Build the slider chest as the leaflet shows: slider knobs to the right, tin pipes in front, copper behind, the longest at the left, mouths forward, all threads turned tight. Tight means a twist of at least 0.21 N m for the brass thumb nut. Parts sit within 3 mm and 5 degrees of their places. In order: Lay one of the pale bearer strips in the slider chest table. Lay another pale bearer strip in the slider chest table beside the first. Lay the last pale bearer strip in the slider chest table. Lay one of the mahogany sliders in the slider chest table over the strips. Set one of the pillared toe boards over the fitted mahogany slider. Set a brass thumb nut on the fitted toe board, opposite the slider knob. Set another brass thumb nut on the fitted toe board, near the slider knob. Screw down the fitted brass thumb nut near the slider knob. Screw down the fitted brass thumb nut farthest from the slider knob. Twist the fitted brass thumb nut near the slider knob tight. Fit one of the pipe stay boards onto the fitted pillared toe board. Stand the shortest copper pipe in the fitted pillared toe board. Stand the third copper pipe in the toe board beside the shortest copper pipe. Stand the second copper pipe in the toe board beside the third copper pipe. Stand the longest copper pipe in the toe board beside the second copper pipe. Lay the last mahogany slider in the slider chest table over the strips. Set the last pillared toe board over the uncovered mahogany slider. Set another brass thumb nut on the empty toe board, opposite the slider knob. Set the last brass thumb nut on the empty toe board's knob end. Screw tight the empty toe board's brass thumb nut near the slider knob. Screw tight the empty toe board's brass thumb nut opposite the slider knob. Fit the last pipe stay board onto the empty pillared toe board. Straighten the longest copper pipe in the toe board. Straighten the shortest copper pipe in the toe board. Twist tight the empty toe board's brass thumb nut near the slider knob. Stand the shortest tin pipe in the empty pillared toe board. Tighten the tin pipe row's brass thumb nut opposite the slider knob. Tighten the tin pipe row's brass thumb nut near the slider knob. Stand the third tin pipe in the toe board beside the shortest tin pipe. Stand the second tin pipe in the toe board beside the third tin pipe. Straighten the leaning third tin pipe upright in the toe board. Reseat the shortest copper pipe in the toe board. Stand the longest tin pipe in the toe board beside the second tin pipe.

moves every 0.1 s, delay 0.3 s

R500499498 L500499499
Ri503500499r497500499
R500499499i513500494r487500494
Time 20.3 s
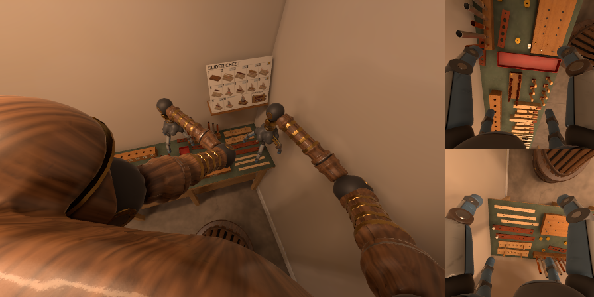C558 R556693369500600500409500541195t500390679i609500679m500609679r391500679e610633280 L421705394500600500591500460195t500610679i610500679m500390679r390500679e496641322 E523557

Ri523500489r477500489
Ri526500486r474500486
Ri522500486r478500486
Ri515500488r485500488
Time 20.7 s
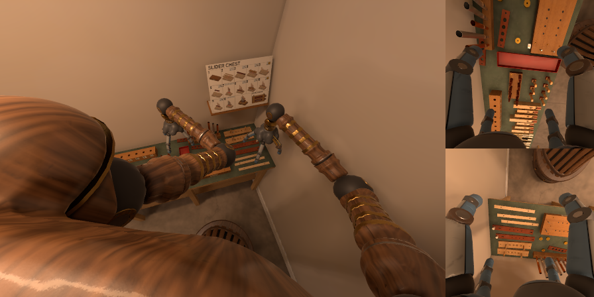C558 R556693369500600500409500540195t500390679i616500676m500609679r384500676e610633280 L421705394500600500591500460195t500610679i610500679m500390679r390500679e496641322 E523557

Ri509500492r491500492
hold
Rt500501500m500498500
Rt500505501m500491502
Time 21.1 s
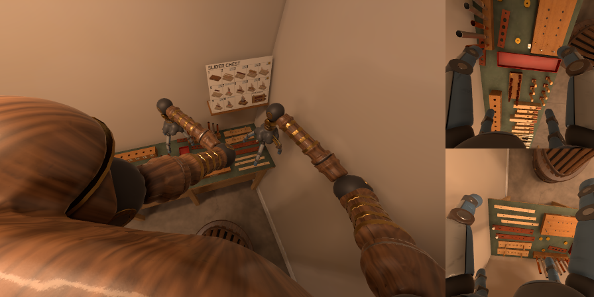C558 R556693369500600500409500540195t500390679i642500661m500609679r358500661e610633280 L421705394500600500591500460195t500610679i610500679m500390679r390500679e496641322 E523557

Rt500531508m500480505
Rt500531508m500480505
Rt500531506m500480504
Rt500531501m500480502
Rt500531499m500480501
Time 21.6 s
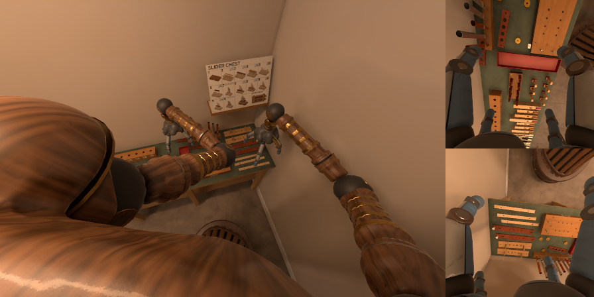C558 R556693369500600500409500540182t500399681i645500658m500601681r355500658e610633280 L421705394500600500591500460195t500610679i610500679m500390679r390500679e496641322 E523557

Rt500531497m500480500
Rt500529494m500482500
Rt500527493m500484500
Rt500520495m500486500
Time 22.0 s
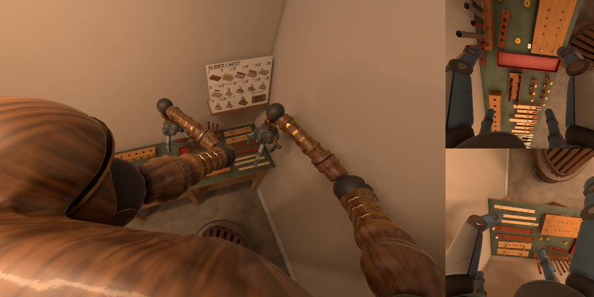C558 R556693369500600500409500540113t500443687i645500658m500576685r355500658e610633280 L421705394500600500591500460195t500610679i610500679m500390679r390500679e496641322 E523557

Rt500510497m500486499
Rt500504499m500486499
Rm500486498
Rm500487498
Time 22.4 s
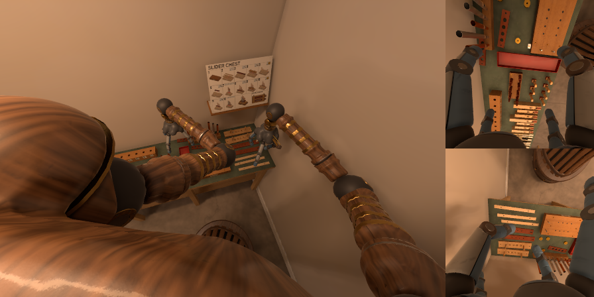C558 R556693369500600500409500540060t500476680i645500658m500556685r355500658e610633280 L421705394500600500591500460195t500610679i610500679m500390679r390500679e496641322 E523557

R500499498m500487498
R500499497m500487498
Rm500487497
Rm500488497
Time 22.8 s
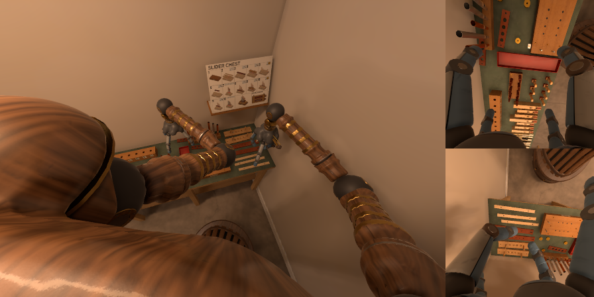C558 R556693369500600500409500540040t500480679i645500658m500540683r355500658e610633280 L421705394500600500591500460195t500610679i610500679m500390679r390500679e496641322 E523557

hold
hold
Rm500498499 L500500498
R500504498e499504502 L500504498e500504501
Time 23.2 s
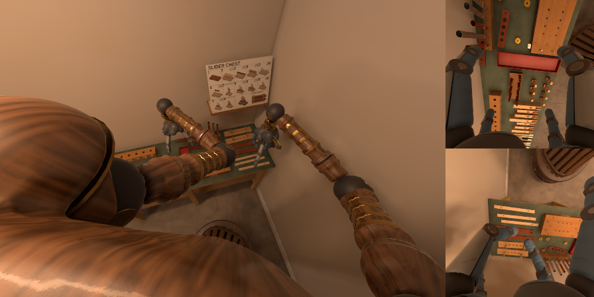C558 R556693368500600500409500540025t500480679i645500658m500525680r355500658e610633280 L421705394500600500591500460195t500610679i610500679m500390679r390500679e496641322 E523557

R501511498e499512502 L501511499e500512501
R501519498e499518502 L501519499e500519501
R500524499e498521501 L500524499e499522500
R500525499e498521501 L500525499e499522500
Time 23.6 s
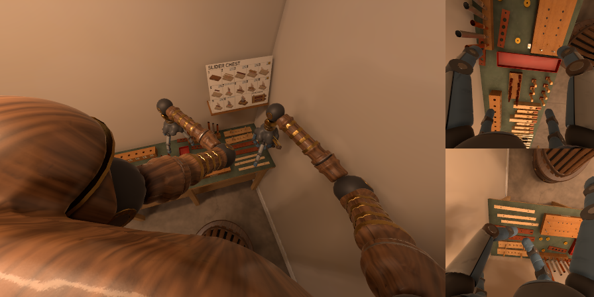C558 R556693368500600500409500540020t500480679i645500658m500520679r355500658e610633280 L421706394500600500591500460195t500610679i610500679m500390679r390500679e496641322 E523557

R500522499e499520501 L500522499e499520501
R500520499e499519502 L500519498e500519501
R500518498e499519502 L500517498e500519502
R500518498e499519502 L500518499e500520502
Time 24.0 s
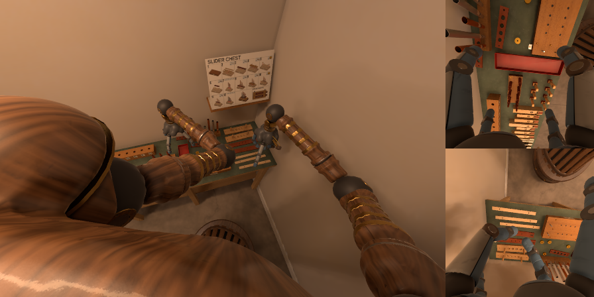C558 R556694368500600500409500541020t500480679i645500658m500520679r355500658e610634279 L421707394500600500591500459195t500610679i610500679m500390679r390500679e495643322 E523557

R500515499e500518503 L500515499e500519502
R500509499e500513503 L500509499e501513503
hold
hold
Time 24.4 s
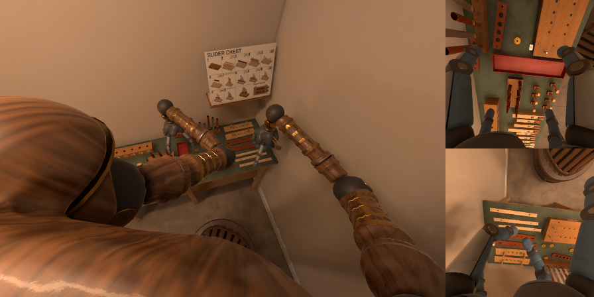C558 R556694368500600500409500540020t500480679i645500658m500520679r355500658e610633279 L421707394500600500591500460195t500610679i610500679m500390679r390500679e496642322 E523557

hold
hold
hold
B500502502
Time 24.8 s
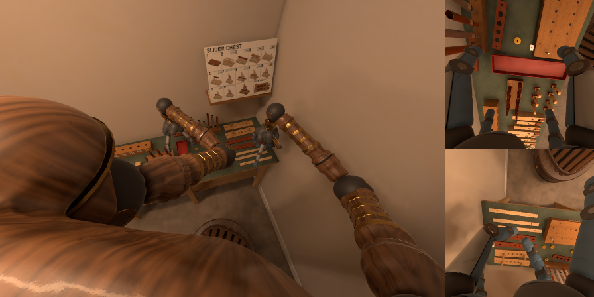C558 R556692368500600500409500540020t500480679i645500658m500520679r355500658e610633280 L421705394500600500591500460195t500610679i610500679m500390679r390500679e496641322 E523557

B501510509
B502520518
B503531527
B504540535
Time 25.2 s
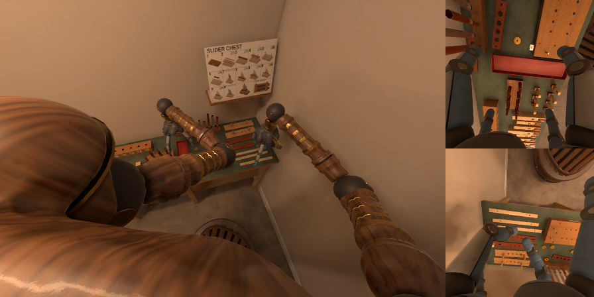C558 R556692368500600500409500540020t500480679i645500658m500520679r355500658e610633280 L421705394500600500591500460195t500610679i610500679m500390679r390500679e496641322 E523557

B504548542
B504554548
B504557551
B504559553
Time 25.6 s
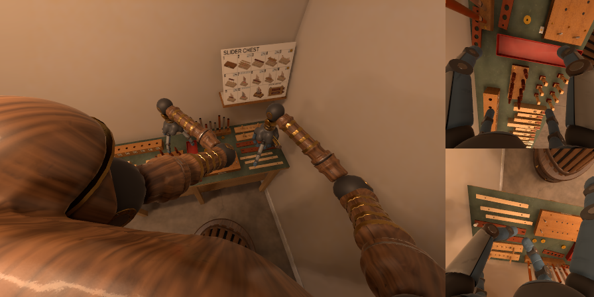C558 R555692369499600500409499540020t500480679i645500658m500520679r355500658e608633281 L420705395499600500591501460195t500610679i610500679m500390679r390500679e494641323 E523557

B504559553
B504557552
B504553549
B504548544
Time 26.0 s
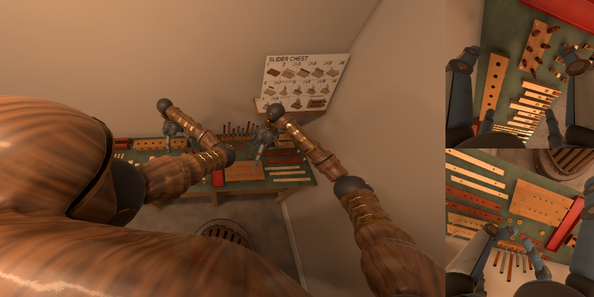C558 R556692368500600500409500540020t500480679i645500658m500520679r355500658e610633279 L421705394500600500591500459195t500610679i610500679m500390679r390500679e496641322 E523557

B503541537
B503532529
L503497497 B502522520
B501512511
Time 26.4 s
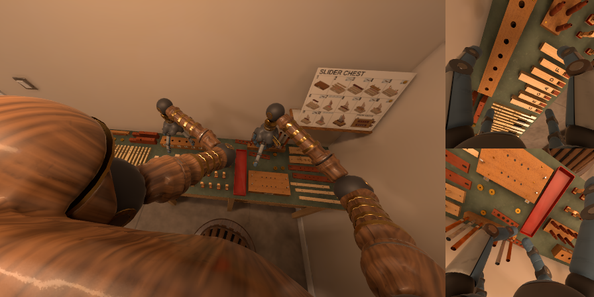C558 R556692368500600499409500540020t500480679i645500658m500520679r355500658e608633282 L421706394500600500591500460195t500610679i610500679m500390679r390500679e493641323 E523557

hold
hold
hold
hold
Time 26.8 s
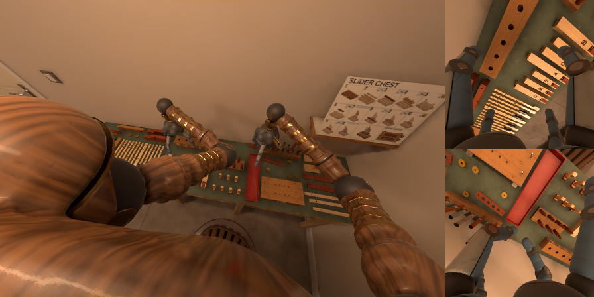C558 R557692368501600499409501540020t500480679i645500658m500520679r355500658e612633278 L422705394501600500591499459195t500610679i610500679m500390679r390500679e498641321 E523557

hold
hold
hold
hold
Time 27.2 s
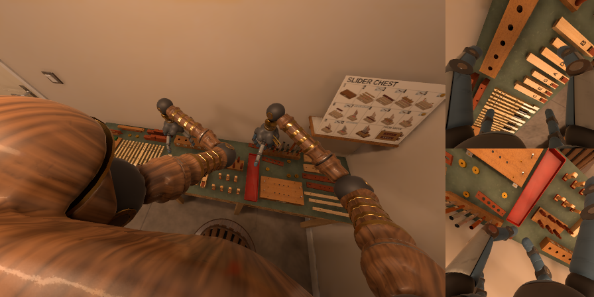C558 R556692369500600500409500541020t500480679i645500658m500520679r355500658e609633280 L421705395500600500591500459195t500610679i610500679m500390679r390500679e495641323 E523557

hold
E498500
E482500
E454499
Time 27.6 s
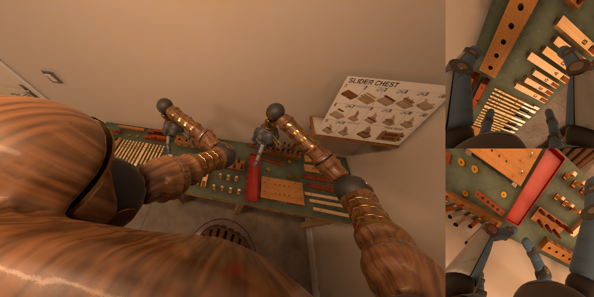C558 R556692368500600500409500540020t500480679i645500658m500520679r355500658e610633280 L421705394500600500591500460195t500610679i610500679m500390679r390500679e496641322 E523557

E419498
E390497
E374497
E375497
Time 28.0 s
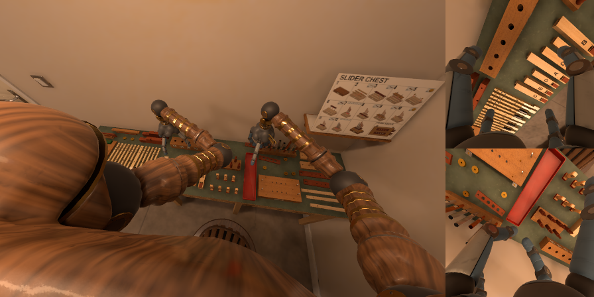C558 R546692372500600500406500534020t500480679i645500658m500520679r355500658e606633288 L410705389500600500594500466195t500610679i610500679m500390679r390500679e489641322 E519557

E391497
E422498
hold
hold
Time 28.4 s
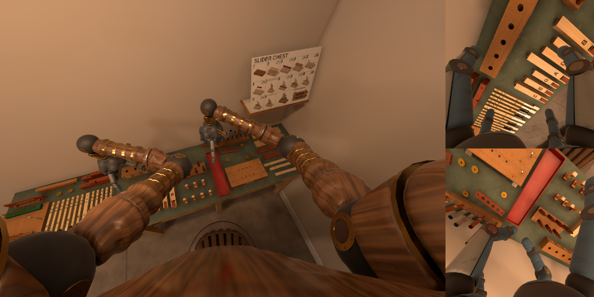C557 R469693379500600500401500485020t500480679i645500658m500520679r355500658e563633333 L342705328500600500599500515195t500610679i610500679m500390679r390500679e444642308 E491557

hold
hold
hold
hold
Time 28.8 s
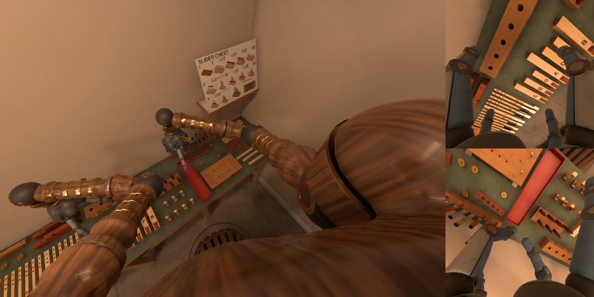C557 R430693367500600500409500459020t500480679i645500658m500520679r355500658e532633348 L320706284500600500591500541195t500610679i610500679m500390679r390500679e424642291 E475556

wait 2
R501498499e498501501 L501498499e498501501
Re497504503 Le498504503
Re497506504 Le497507504
Re497508504 Le497509504
Re497509505 Le497511505
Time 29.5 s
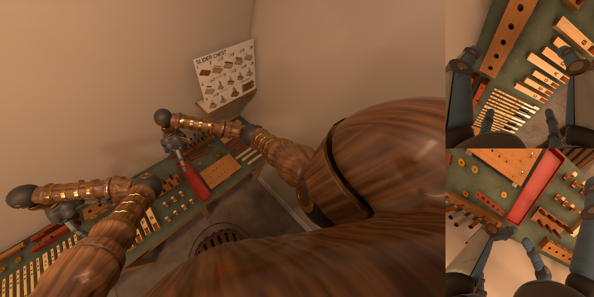C557 R429692366500600500409500459020t500480679i645500658m500520679r355500658e531633348 L320705283500600500591500541195t500610679i610500679m500390679r390500679e423642291 E475556

Re496511505 Le496513505
Re496512505 Le496513506
Re496511506 Le496512506
Re496510506 Le496512505
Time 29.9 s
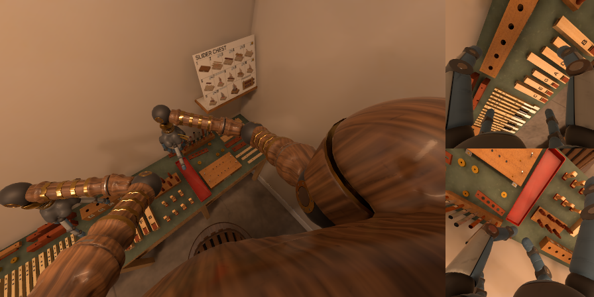C557 R429686366500600500409500459020t500480679i645500658m500520679r355500658e531631350 L320699283500600500591500541195t500610679i610500679m500390679r390500679e423640293 E475556

Re496509505 Le496511504
R501500499e496508504 Le496509504
Re497507503 L501500499e496507504
Le497505503
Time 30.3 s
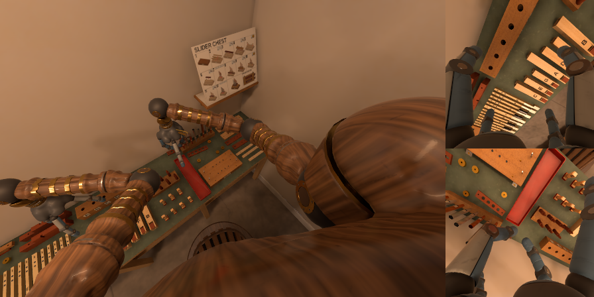C557 R429678366500600500409500459020t500480679i645500658m500520679r355500658e530628352 L320690283500600500591500541195t500610679i610500679m500390679r390500679e422637295 E475556

hold
hold
hold
hold
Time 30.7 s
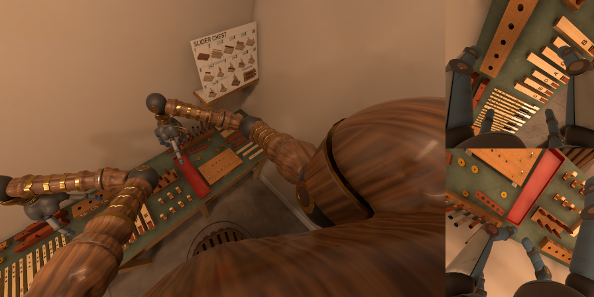C557 R429672366500600500409500459020t500480679i645500658m500520679r355500658e530626353 L320685283500600500591500541195t500610679i610500679m500390679r390500679e421635296 E475556

hold
R521508506500506500500t500501500m500499500e521494507
R541515513500512500500e543489512
R550517516500514501500e551489510
R550517515500513500500e548494504
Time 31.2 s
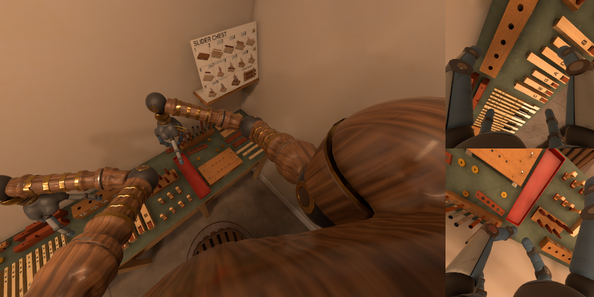C557 R429672366500600500409500459020t500480679i645500658m500520679r355500658e530626353 L320685283500600500591500541195t500610679i610500679m500390679r390500679e421635296 E475556

R549518514499513500500e543504496 L501499499
R547517514499514500500e540511490
R547517515500514500500
R547517515500513499500
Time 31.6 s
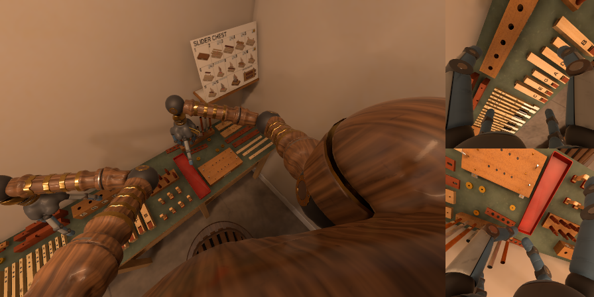C557 R448680372500600501403500477018t500481679i645500658m500519679r355500658e550622356 L320685283500600500591500541195t500610679i610500679m500390679r390500679e421635296 E475556

R547517514500513499500
R547517514500513499500
R547517515500514500500e531508483
R546518515500514500500
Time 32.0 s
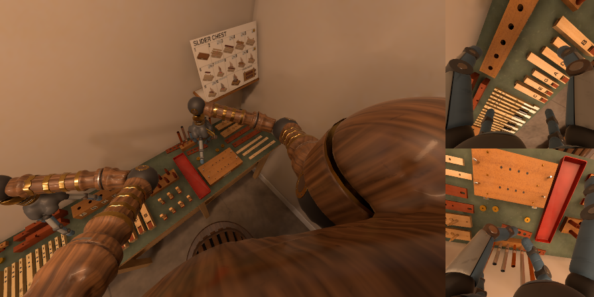C557 R469687379500600500400500497018t500481679i645500658m500519679r355500658e569628350 L320685283500600500591500541195t500610679i610500679m500390679r390500679e420635296 E475556

R547517514500513499500
R546517513500513499500
R546517514500514500500
R547517515500514500500e521504482
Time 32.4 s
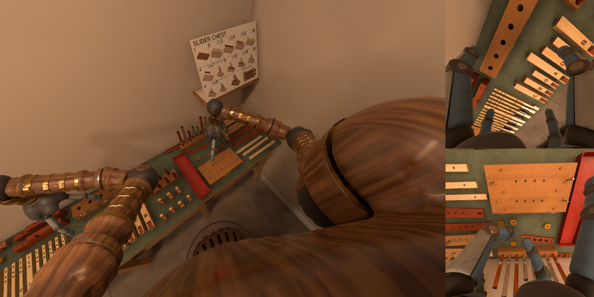C557 R489695386499600500402499518018t500481679i645500658m500519679r355500658e583633340 L320685283500600500591500541195t500610679i610500679m500390679r390500679e420635296 E475556

R547517514500513499500e519502484
R546517514500513499500e516503484
R546517514500514500500e514505484
R547516514500514500500e513504486
